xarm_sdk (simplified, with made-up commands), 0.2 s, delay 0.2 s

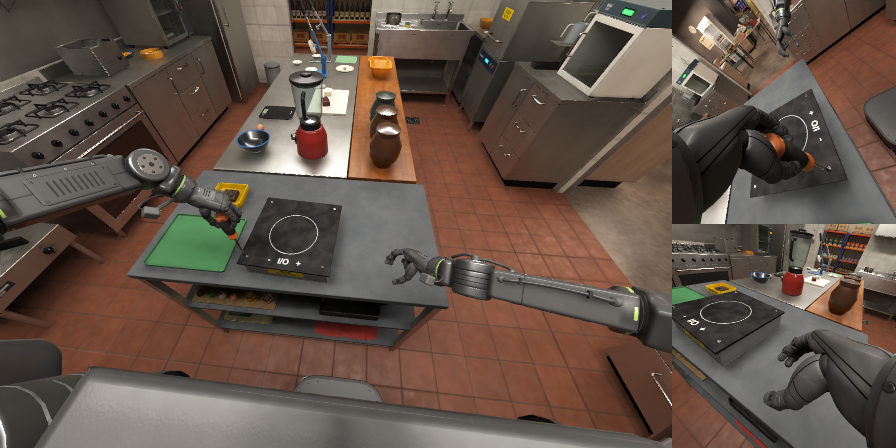R 417 -117 173, -10 51 -85, 98 21 1, 44, tips 13 11 105, 20 68 105, 6 68 105, -8 34 55, -18 33 50. L 466 334 258, -1 2 -100, -26 96 3, 25, tips 13 -19 104, 20 -56 105, 5 -58 106, -9 -36 47, -18 -35 43. Base. Head 6 51. Camera 129 9 722, 62 6 -78, 10 -99 0
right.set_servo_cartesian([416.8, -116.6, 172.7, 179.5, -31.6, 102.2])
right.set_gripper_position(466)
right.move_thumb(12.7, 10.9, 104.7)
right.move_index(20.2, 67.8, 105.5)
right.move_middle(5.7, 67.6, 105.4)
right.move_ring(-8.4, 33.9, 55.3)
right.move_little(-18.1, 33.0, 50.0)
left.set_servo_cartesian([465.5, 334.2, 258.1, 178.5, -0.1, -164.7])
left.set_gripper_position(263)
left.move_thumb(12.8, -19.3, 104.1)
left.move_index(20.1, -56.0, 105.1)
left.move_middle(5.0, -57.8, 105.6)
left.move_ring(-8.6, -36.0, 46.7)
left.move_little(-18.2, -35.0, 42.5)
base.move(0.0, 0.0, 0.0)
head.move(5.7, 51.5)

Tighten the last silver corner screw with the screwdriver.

right.set_servo_cartesian([416.9, -116.7, 172.6, 179.4, -31.6, 102.2])
right.move_thumb(12.9, 11.0, 104.8)
right.move_ring(-8.5, 33.9, 54.5)
right.move_little(-17.9, 33.0, 50.1)
left.set_servo_cartesian([465.5, 331.6, 260.1, 179.6, 0.1, -110.4])
left.set_gripper_position(100)
left.move_thumb(13.5, -38.4, 98.5)
left.move_index(18.3, -47.0, 102.5)
left.move_middle(5.0, -47.6, 102.5)
left.move_ring(-8.7, -36.1, 46.5)
left.move_little(-17.9, -34.9, 42.5)
base.move(0.1, 0.0, 0.0)
